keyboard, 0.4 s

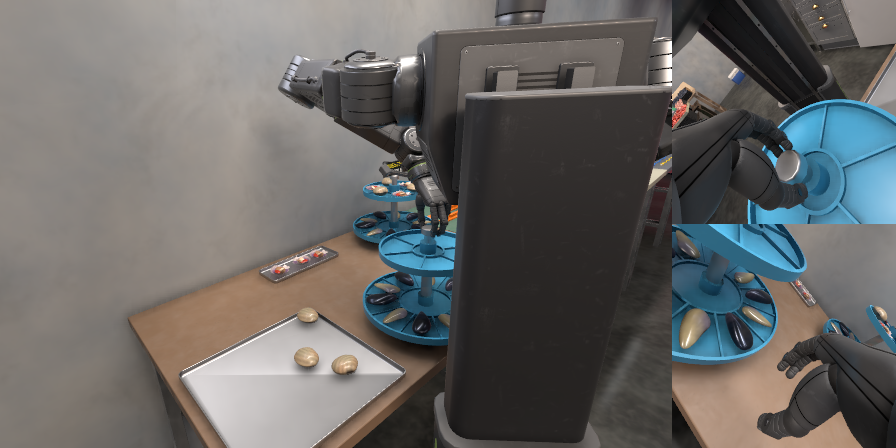R 406 433 888, 0 100 0, -87 0 50, 49, tips 13 9 104, 20 70 105, 5 70 105, -8 34 55, -18 33 50. L 200 324 797, 2 100 -2, -36 3 93, 37, tips 13 -14 104, 20 -64 105, 6 -65 105, -8 -33 55, -18 -33 49. Base. Camera 566, -2 35 94, 100 5 0

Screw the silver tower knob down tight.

L> d1 f1 x1
